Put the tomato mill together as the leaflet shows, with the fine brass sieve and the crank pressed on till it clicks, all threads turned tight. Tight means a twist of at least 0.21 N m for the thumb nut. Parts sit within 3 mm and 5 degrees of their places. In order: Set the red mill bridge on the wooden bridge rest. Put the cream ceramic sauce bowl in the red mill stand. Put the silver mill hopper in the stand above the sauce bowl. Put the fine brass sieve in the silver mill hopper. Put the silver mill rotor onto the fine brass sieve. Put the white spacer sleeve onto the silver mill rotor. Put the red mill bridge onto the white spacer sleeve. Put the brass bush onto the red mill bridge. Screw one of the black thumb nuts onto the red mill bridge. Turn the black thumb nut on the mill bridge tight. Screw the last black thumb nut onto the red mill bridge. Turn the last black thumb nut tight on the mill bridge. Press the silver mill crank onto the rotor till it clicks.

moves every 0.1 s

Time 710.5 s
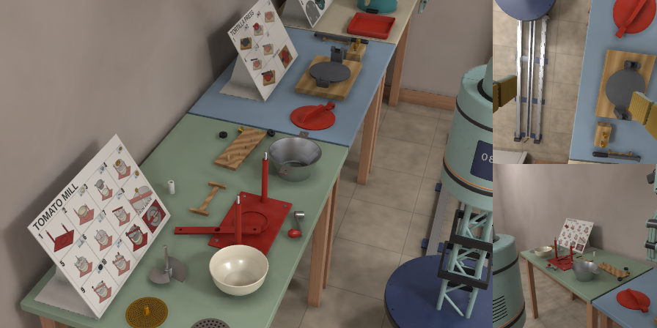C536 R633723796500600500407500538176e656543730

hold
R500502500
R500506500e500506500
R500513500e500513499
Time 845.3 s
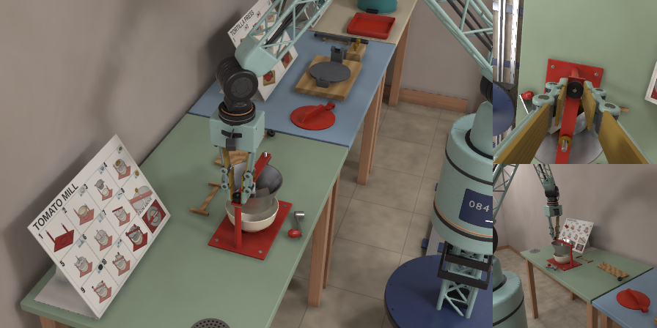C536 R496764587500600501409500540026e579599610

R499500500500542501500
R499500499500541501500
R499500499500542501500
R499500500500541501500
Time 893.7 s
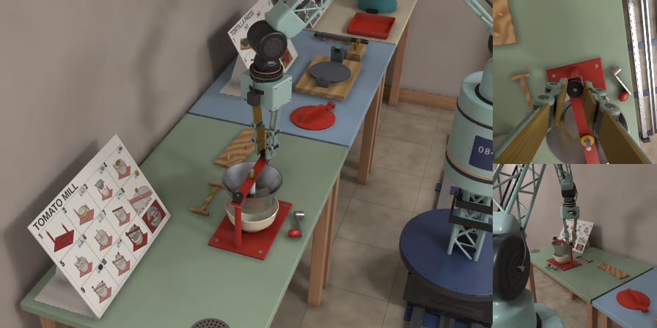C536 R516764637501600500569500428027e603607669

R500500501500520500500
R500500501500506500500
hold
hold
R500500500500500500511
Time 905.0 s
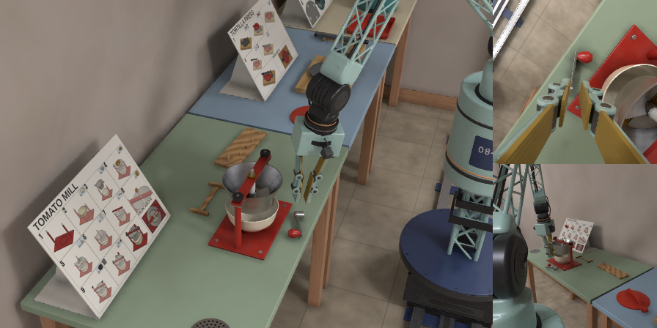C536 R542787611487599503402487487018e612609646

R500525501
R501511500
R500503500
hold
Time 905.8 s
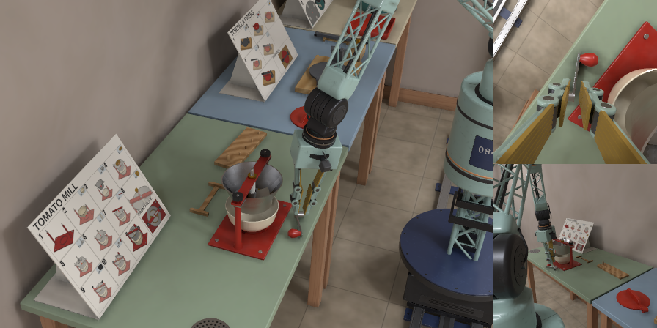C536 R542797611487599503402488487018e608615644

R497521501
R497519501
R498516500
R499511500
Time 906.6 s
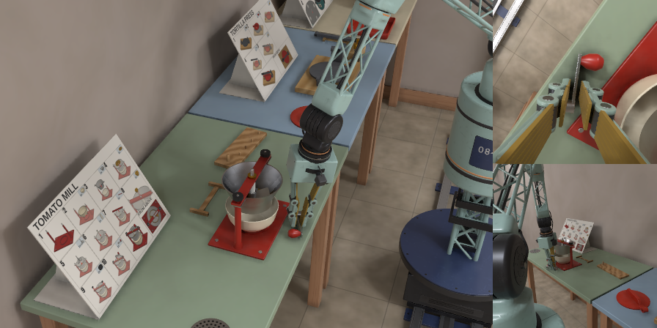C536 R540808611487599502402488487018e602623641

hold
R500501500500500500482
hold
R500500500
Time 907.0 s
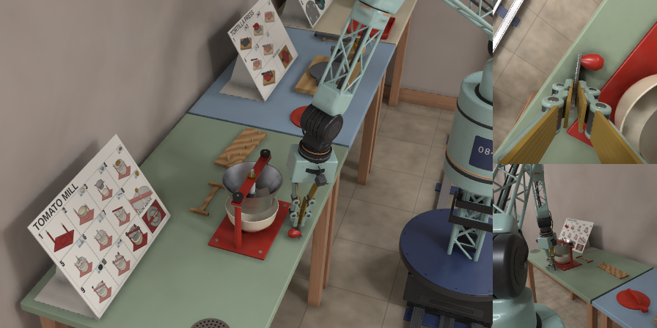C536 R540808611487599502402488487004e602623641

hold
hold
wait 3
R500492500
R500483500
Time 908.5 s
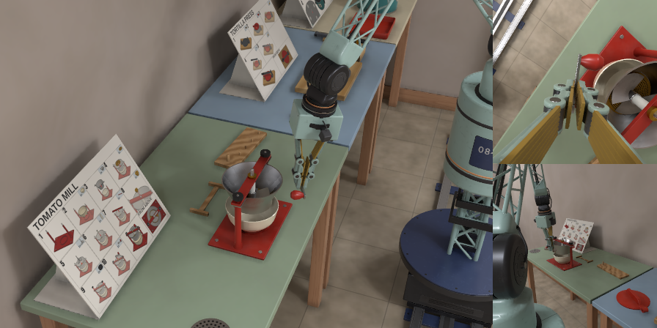C536 R541770612487599502402487487003e619599652

R498457499503502501500
R498468499507504503500
R497480499512506506500
R495486500515508508500
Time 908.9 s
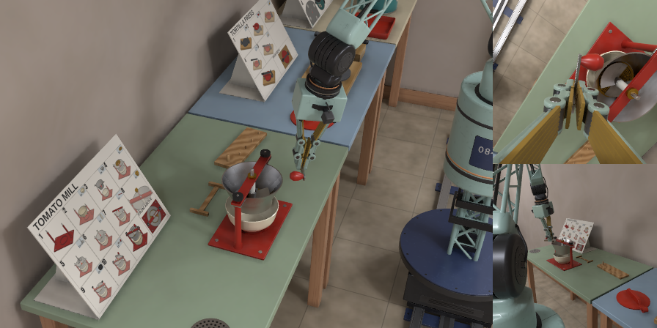C536 R540755611484598510402485491003e627594652

R494489499515508510500
R493488499515508512500
R493488498514507514500
R491488497513507516500
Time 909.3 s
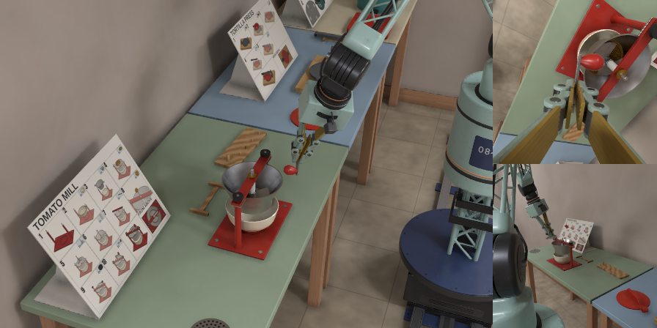C536 R538750611472591530404472498003e630596643

R490489497512507516500
R490490497512506516500
R489492498511505517500
R489492497509503519500
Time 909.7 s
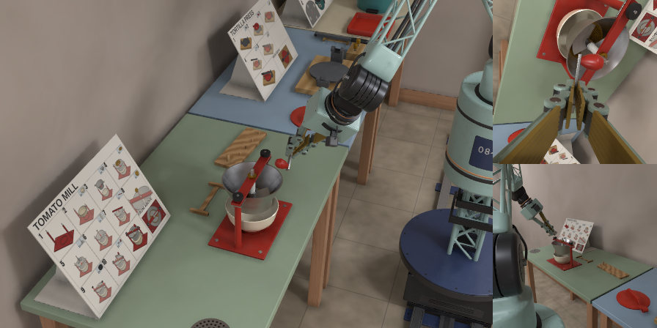C536 R533746610458578546412452501003e632601633

R488492497507502520500
R488493496507502520500
R487494496507502520500
R486495496506502519500
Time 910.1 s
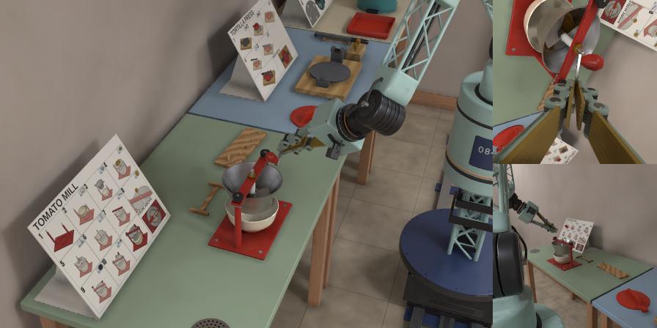C536 R528742609442560554428431499003e634607624

R485496496504500520500
R485497495503498520500
R485498494502496521500
R485499495502496520500
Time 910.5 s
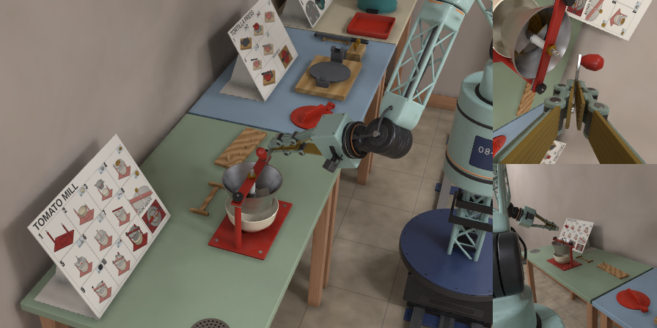C536 R522741608427540556449414495003e632614616

R484500496501496520500
R484501495499495519500
R482503495498493519500
R481505495496491518500
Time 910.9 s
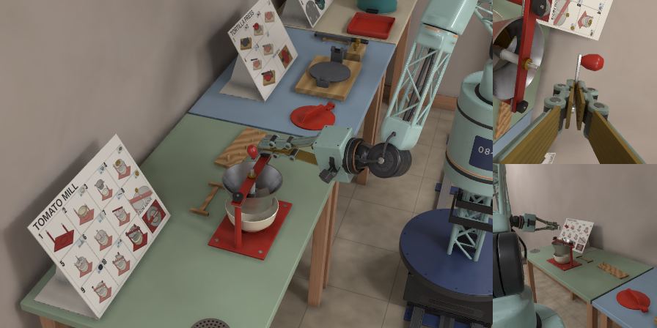C536 R515741606416520550473404494003e627623611

R482507495495491517500
R485509495495491516500
R487516495497492513500
R488523497498494510500
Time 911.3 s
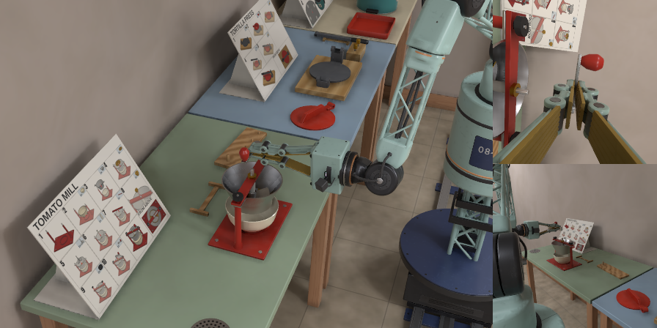C536 R509744604408505539495400499003e620634608

R492525498
R497522499500499502500
R500513500
hold
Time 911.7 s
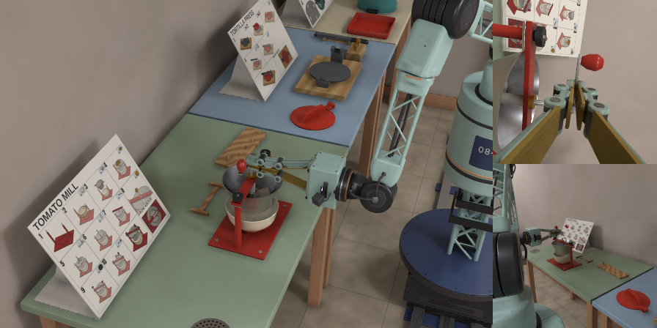C536 R507753603407500537500400500003e616644605

R500500501
hold
R500501500
R500506500500499501500
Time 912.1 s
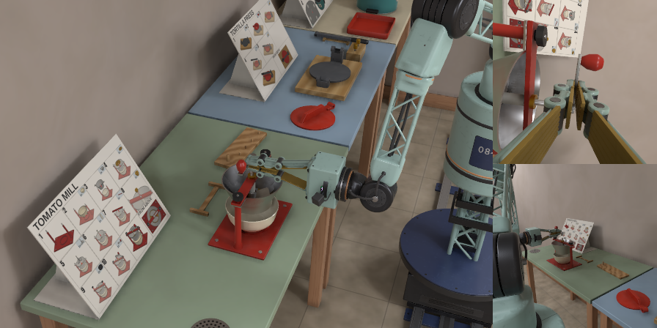C536 R507753603407500537500400500003e616644605

R501511500500498501500
R500511500
R500509500
R500507500
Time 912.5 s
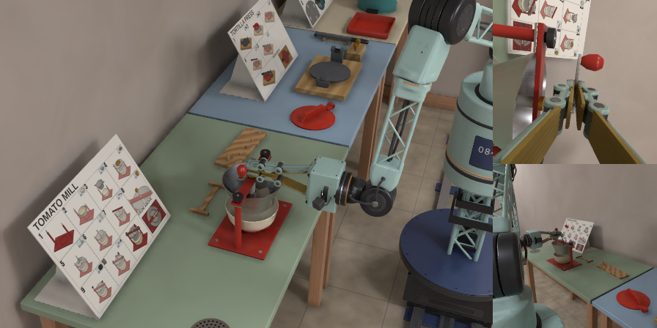C536 R507757603406499535501400500003e614647604

R501506500
R500505500
R500506500
R500504500
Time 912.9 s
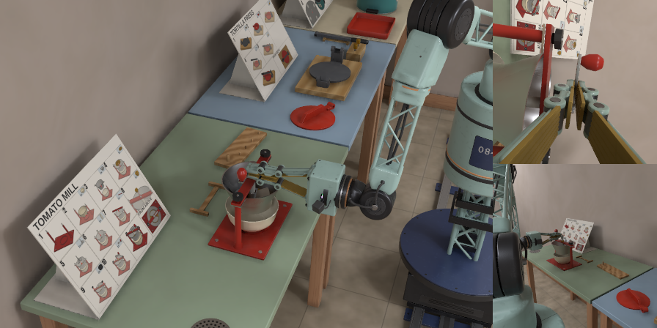C536 R507760603406500535500400500003e614649603

hold
hold
R500504500
R501507500
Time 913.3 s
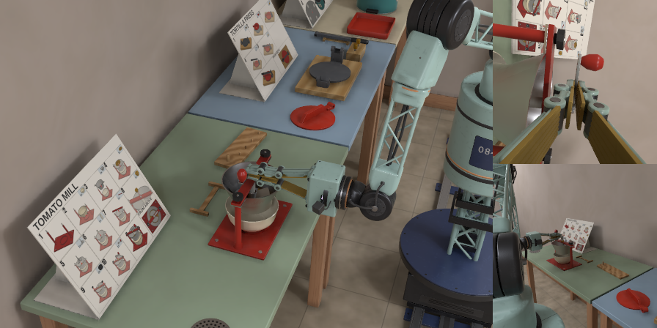C536 R507761603406500535500400500003e613650603

R501508500
R501506500499500500500
R500506500498500499500
R500506500498500499500
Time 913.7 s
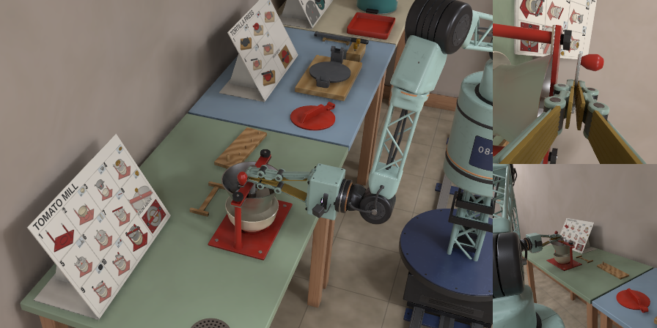C536 R507763603406499535501400500004e613652602

R500508500497500499500
R501509500
R501510500497500498500
hold
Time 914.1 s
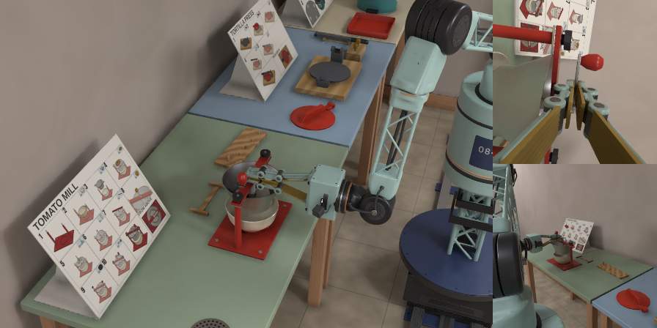C536 R507763603406499535501400501004e612653602

hold
R501506500498500499500
R501503500499500499500
R501500500501500499500
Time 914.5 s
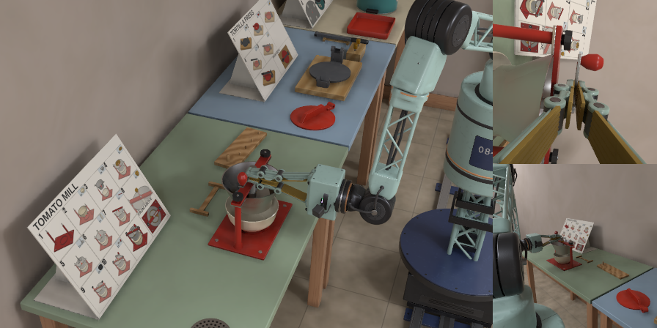C536 R507763603406499535501400500004e613652602

R501498500
R501498500501501500500
hold
R500499499
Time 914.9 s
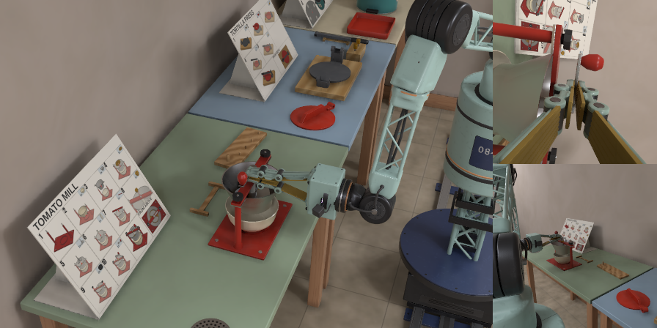C536 R507763603407499536500400499003e613652602

hold
hold
R501501500
R501502500499500500500
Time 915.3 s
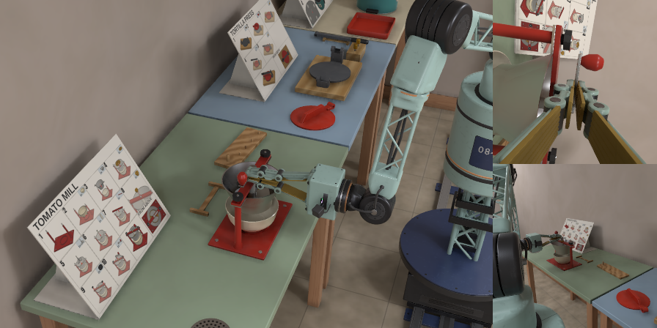C536 R507763603407499536500400499003e613652602

hold
hold
R500501500500500500510
R500501500500500500507
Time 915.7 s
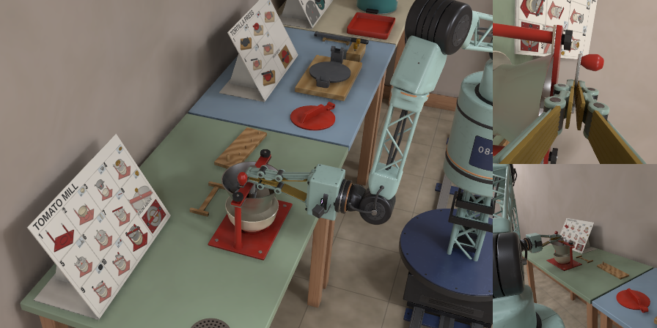C536 R507763603406499535501400500006e613652602

hold
hold
hold
hold
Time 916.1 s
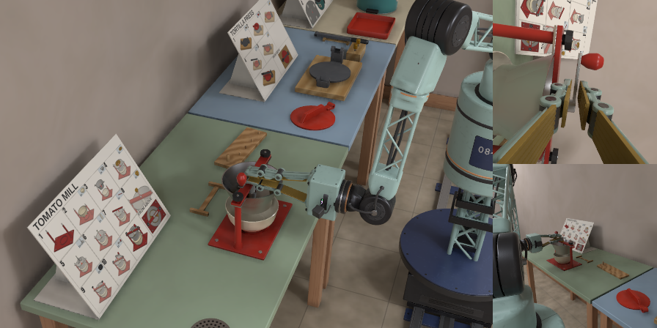C536 R507763603406499535501400500013e613652602

R505499498
R511499496
R517498494
R518497493
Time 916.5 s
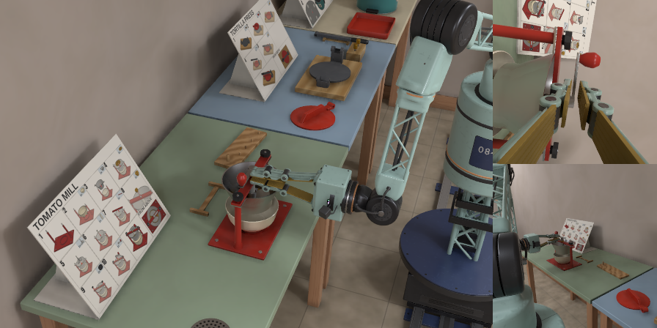C536 R512763602406499535501400500013e615651600

R518489493
R516480494500501500540
R512466496500501500540
R509456496500501500540
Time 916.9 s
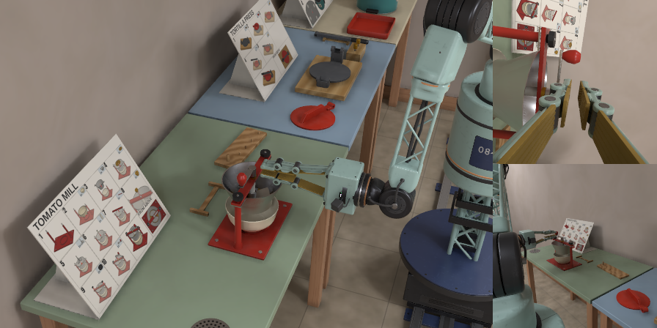C536 R518755599406499535501400500014e622644600

R504451498500501500540
R501454500500501500540
R499465501500500500530
R500476500
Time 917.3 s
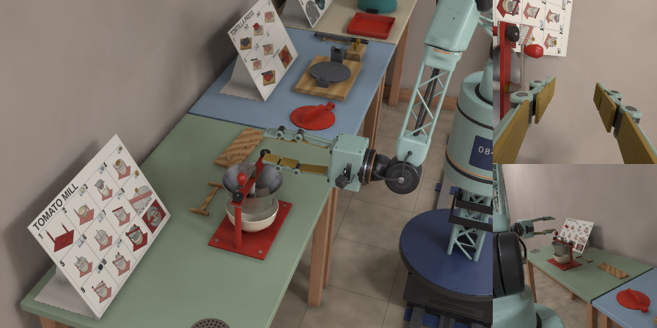C536 R519735599406500535500400500070e628628606

R500489500
R500496500
hold
hold
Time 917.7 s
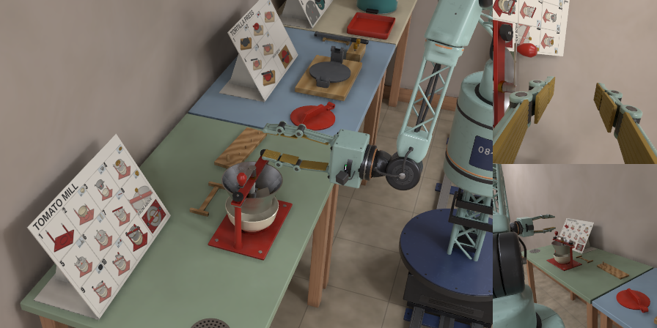C536 R519733599406500535500400500070e629626607

hold
hold
hold
hold
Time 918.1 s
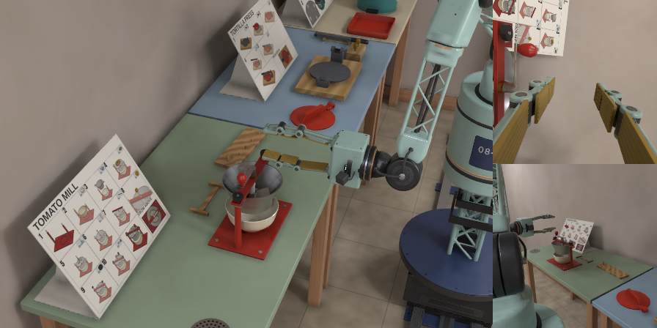C536 R519733599406500535500400500070e629626607

hold
hold
hold
hold
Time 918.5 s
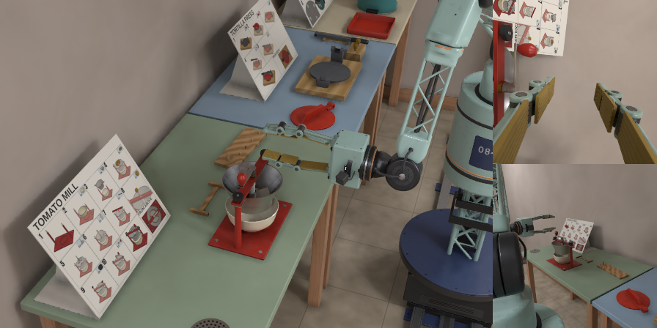C536 R519733599406500535500400500070e629626607

done
